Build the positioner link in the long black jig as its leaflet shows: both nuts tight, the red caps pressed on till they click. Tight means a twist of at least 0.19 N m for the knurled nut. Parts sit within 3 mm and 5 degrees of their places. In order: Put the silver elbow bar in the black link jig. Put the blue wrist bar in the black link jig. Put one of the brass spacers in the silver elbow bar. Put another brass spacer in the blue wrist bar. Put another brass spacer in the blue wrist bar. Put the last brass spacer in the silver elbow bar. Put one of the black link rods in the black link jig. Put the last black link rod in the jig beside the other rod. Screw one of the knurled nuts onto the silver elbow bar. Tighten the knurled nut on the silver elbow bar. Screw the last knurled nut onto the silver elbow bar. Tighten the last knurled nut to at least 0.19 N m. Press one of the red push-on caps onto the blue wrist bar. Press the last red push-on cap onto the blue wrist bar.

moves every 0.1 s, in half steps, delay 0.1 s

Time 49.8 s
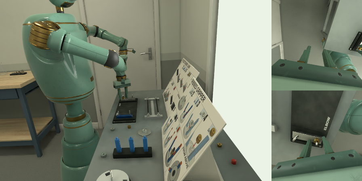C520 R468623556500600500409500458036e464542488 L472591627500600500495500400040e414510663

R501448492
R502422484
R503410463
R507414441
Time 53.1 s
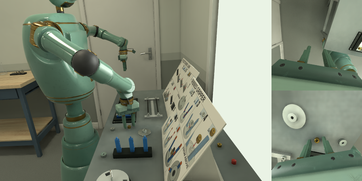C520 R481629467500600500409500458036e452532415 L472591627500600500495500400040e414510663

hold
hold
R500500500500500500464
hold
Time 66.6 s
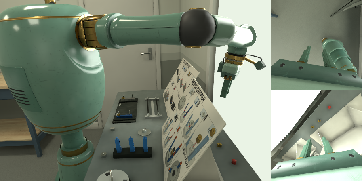C520 R580577424485598509443499418036e535509372 L371591563500600500582500443040e310510533

R500570517
R501572515501500498500
R501572515
R501570515
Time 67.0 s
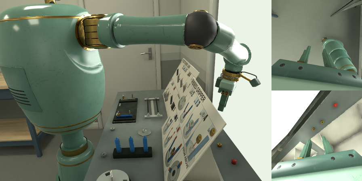C520 R580594428485598509443499418036e539510378 L371591563500600500582500443040e310510533

R501570515e520512544
R503570516
R503566516
R500562513
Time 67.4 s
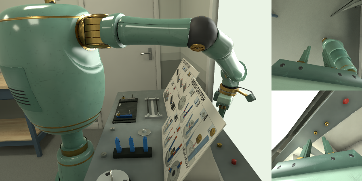C520 R581609431485598510443499418036e543513388 L371590563500600500582500443040e310510533

R500546511
R500530506
R499514502
hold
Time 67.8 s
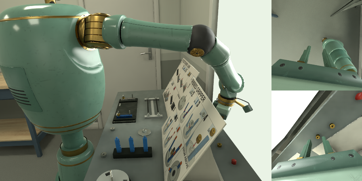C520 R581620433485598510442499418036e545519395 L371591563500600500582500443040e310510533

hold
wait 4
R502498501
hold
hold
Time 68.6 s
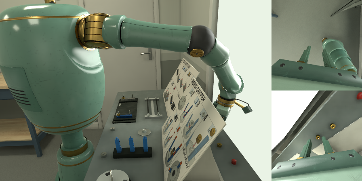C520 R581621434486598510442500418036e545519395 L371591563500600500582500443040e310510533

hold
R495506502
R490514503
R487526501
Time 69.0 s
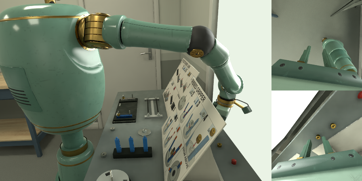C520 R580622434486598510443500418036e545519396 L371591563500600500582500443040e310510533

R487534501
R493528502
R498520499
hold
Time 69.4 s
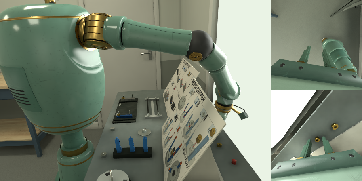C520 R578628434486598510442500418036e545522398 L371591563500600500582500443040e310510533

R500502500
hold
R500500500500500500464
hold
hold
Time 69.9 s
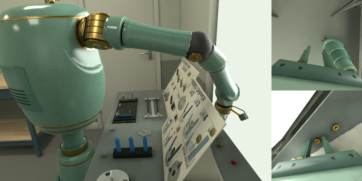C520 R578629434486598510442500418031e545523399 L371591563500600500582500443040e310510533

hold
hold
hold
R501492498
R503484499
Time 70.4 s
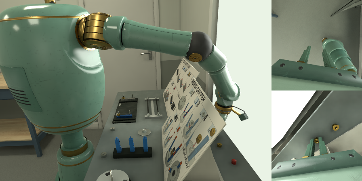C520 R578629434486598510442500418015e545523399 L371591563500600500582500443040e310510533

R507472498
R510462495
R509448493
R506436489
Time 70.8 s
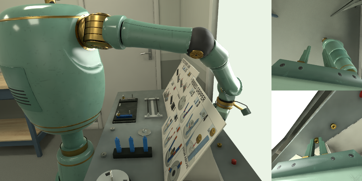C520 R580622434486598510442500418015e545520396 L371591563500600500582500443040e310510533

R502424484
R498416482
R498412482
R499412480
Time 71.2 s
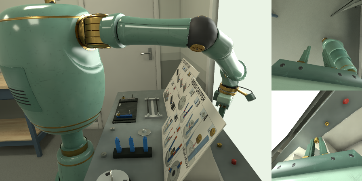C520 R581604430486599510442500418015e542513386 L371591563500600500582500443040e310510533

R499412480
R498412482
R496412482
R497410480
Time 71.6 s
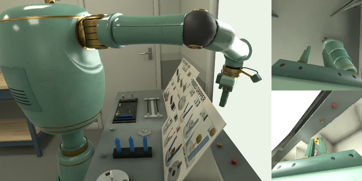C520 R580585426486599510443500418015e537509375 L371591563500600500582500443040e310510533

R499410480e482500478
R498412482e487502484
R498416482e492500488
R499420485499500502500e496498494
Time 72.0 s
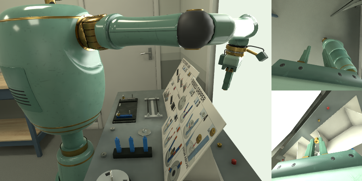C520 R580565422487599510443501418015e533509369 L371590563500600500582500443040e310510533

R499440487
R499462491
R499482497
R500494500
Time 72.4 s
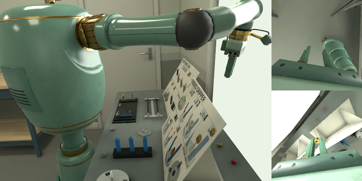C520 R580554419486599510443500418015e532509368 L371591563500600500582500443040e310510533

hold
hold
R483500500
R463500503
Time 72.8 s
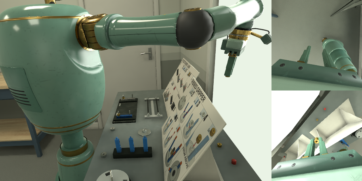C520 R580554419486599509443500418015e532508368 L371591563500600500582500443040e310510533

R435500508
R412504514
R400514529e470520472
R397526547e484522485
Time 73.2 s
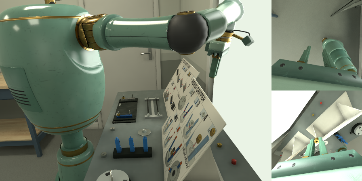C520 R564555422487599509443500418015e527510361 L371591563500600500582500443040e310510533

R401538563
R407546576
R410546581
R409546583
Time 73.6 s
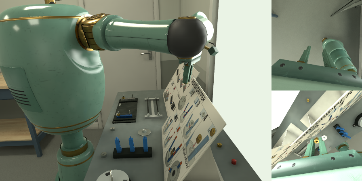C520 R543564436486599508443499418015e527513362 L371591563500600500582500443040e310510533

R409548583504500501500
R409550583
R411548584
R412548582e555476621
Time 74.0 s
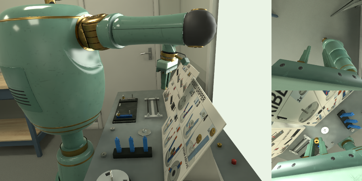C520 R523575454486599509443499418015e537509375 L371591563500600500582500443040e310510533

R410548581e545478641
R409548583e533494651
R407550583e518516652
R410550581
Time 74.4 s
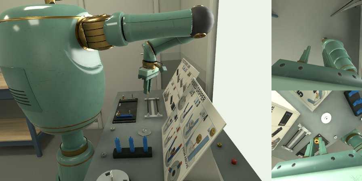C520 R504585472486599509442499418015e548505405 L371591563500600500582500443040e310510533

R414558577
R421566569
R435570553
R455570534
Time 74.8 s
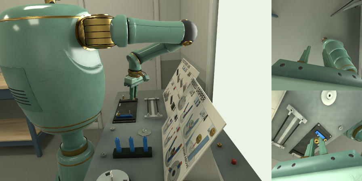C520 R486599487486599509443499418015e545514436 L371591563500600500582500443040e310510533

R473554520
R488534508
R497516503
hold
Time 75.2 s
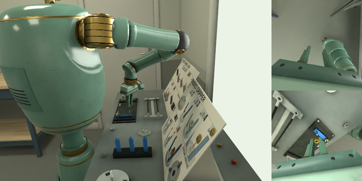C520 R481609491486599509442499418015e540523445 L371591563500600500582500443040e310510533

hold
R500500500
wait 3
R501502498
R500506496
R500508496
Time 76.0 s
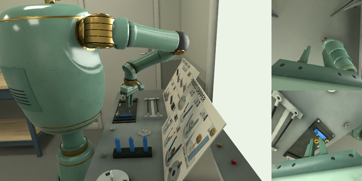C520 R481610491486599510442500418015e540524445 L371591563500600500582500443040e310510533

R500508494
R498510493
R500510496
R501510498
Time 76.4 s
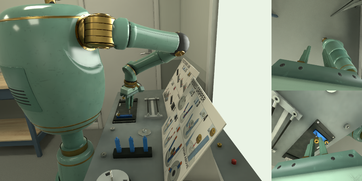C520 R481612490486598510442500418015e540526444 L371591563500600500582500443040e310510533

R500510500
R500510500
R500510500
R498510499
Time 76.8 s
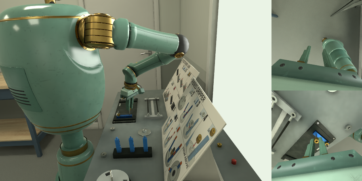C520 R481614490486599510442500418015e540527445 L371591563500600500582500443040e310510533

R499512497
R501512498
R500510500
R500510500
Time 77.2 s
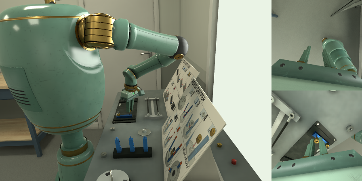C520 R481617490486598510442500418015e539529445 L371591563500600500582500443040e310510533

R500510500
R501510498
R499510497
R500510500
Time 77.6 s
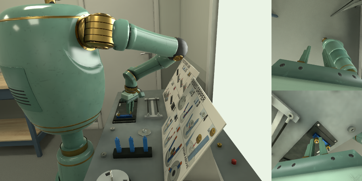C520 R481619490486598510442500418015e539530445 L371591563500600500582500443040e310510533

R500510500
R501510498
R501510498
R501508498
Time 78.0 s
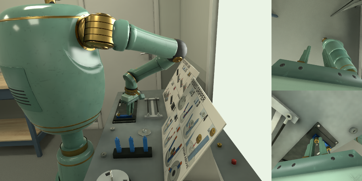C520 R481622490486598510442500418015e538532445 L371591563500600500582500443040e310510533

hold
R499506497
hold
hold
R500500500500500500500
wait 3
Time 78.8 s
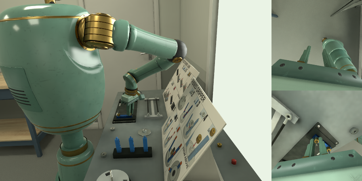C520 R481622490486598510442500418015e538532445 L371591563500600500582500443040e310510533

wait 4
R500500500500500500521
hold
hold
hold
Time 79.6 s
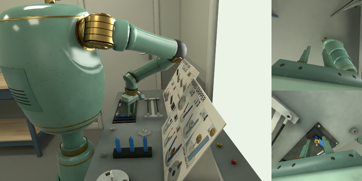C520 R481622490486598510442500418036e538532445 L371591563500600500582500443040e310510533

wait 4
R499500497
hold
hold
hold
R501490498
R501478498
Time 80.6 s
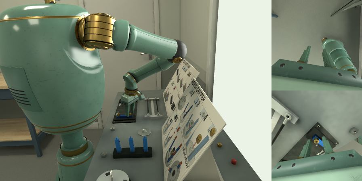C520 R481622490486598510442500418036e538532445 L371591563500600500582500443040e310510533

R506452496
R512428492
R525412479500502500500
R538404467500504500500
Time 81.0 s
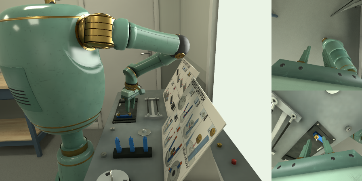C520 R482612489486598510442500418036e541526442 L371591563500600500582500443040e310510533

R554412452500504500500
R566424437498504499500
R577436426497504501500
R583446422497504501500
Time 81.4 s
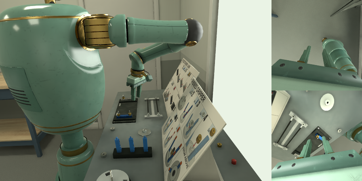C520 R494593479487598511440501420036e548512424 L371591563500600500582500443040e310510533

R585450416498504499500
R587450417498504499500
R585450416498504499500
R583450416498504499500
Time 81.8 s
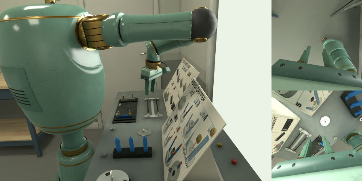C520 R512581461486598512437501422036e544507390 L371591563500600500582500443040e310510533

R585450416498506499500
R585450416e436526414
R585448416497504501500e444524434
R584450418497506501500e454518453
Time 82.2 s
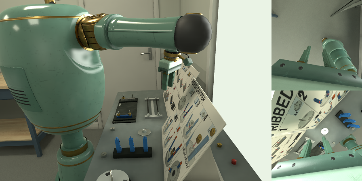C520 R530570443487598513435501424036e530512365 L371591563500600500582500443040e310510533

R584450418e463504463
R588452420496504499500e478494479
R594460431496504499500e496486494
R599468445498504499500e512484509
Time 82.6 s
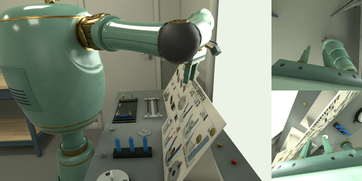C520 R549559426487598513432500426036e521514356 L371591563500600500582500443040e310510533

R601480463498504499500
R596490478498504499500
R574496491
R548500497499502497500
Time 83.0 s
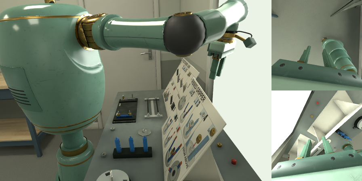C520 R570554417487598513430500428036e526510360 L371591563500600500582500443040e310510533

R524500498
hold
hold
hold
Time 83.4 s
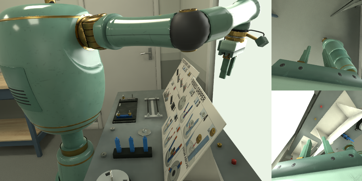C520 R576554417488598513430500429036e529509363 L371591563500600500582500443040e310510533

hold
R501500492
R502500484500496500500
R502502473500492500500
R503504463500490500500
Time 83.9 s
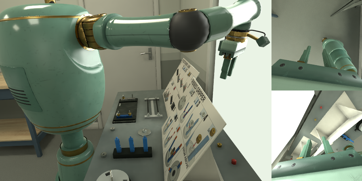C520 R577554415488598512430500428036e528509362 L371591563500600500582500443040e310510533

R504506456500488500500
R504506456498488499500
R504506456498488499500e492504488
R502510460500488500500e489506489
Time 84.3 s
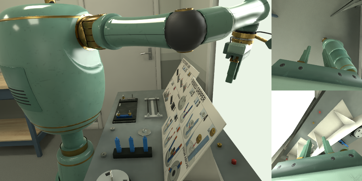C520 R577556407487598511437500423036e525508359 L371591563500600500582500443040e310510533

R502524473500492500500e493504491
R503540486500494500500e500504496
R503556503e503510503 Le499500502
R501566515e507516509
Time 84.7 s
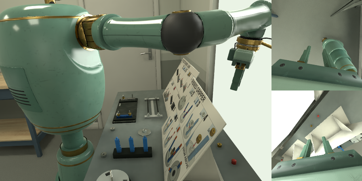C520 R578561401486598510442500418036e523510358 L371591563500600500582500443040e310510533

R501570520
R502572518
R501572520
R501572520
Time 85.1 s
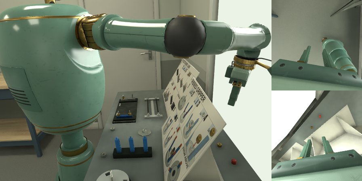C520 R578577404485598510443500418036e526512360 L371591563500600500582500443040e310510533

R501572520
R501572520
R501570520
R501570520
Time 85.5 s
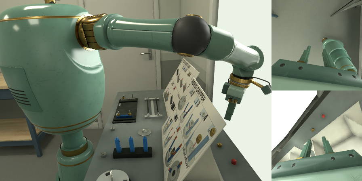C520 R578593409485598510443500418036e530512366 L371591563500600500582500443040e310510533

R501572520499500497500
R503572520
R503570520e531510554 Le499500502
R502564518e524522550
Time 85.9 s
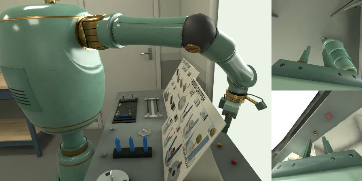C520 R579609413486599509443499418036e538511376 L371591563500600500582500443040e310510533

R497554514e513522535
R500532511
R499514504
hold
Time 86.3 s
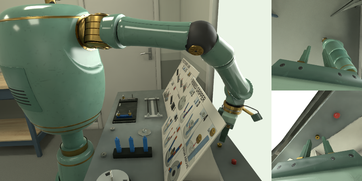C520 R579620416486599510443500418036e542516385 L371591563500600500582500443040e310510533

hold
hold
hold
R496506500
